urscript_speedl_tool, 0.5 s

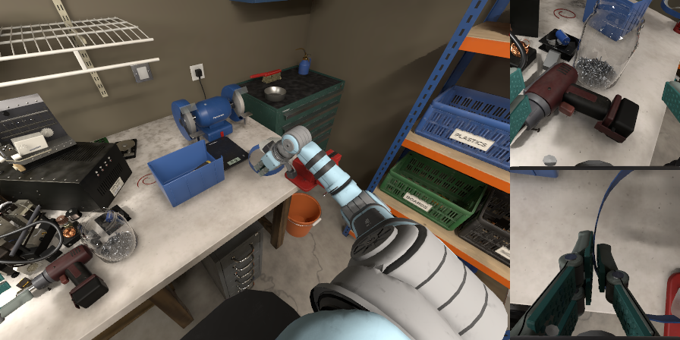R 22 513 546, -38 83 40, 70 -3 72, 3. L -519 496 155, 38 29 88, 91 -30 -29, 120. Camera 629, 0 69 73, 100 0 0

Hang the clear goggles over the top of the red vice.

speedl(in_tool([0.074, 0.145, -0.088, -0.43, -0.10, 0.64]), a=5) # right
rq_move(255) # right
speedl(in_tool([0.000, 0.000, 0.000, 0.00, 0.00, 0.00]), a=5) # left
rq_move(0) # left
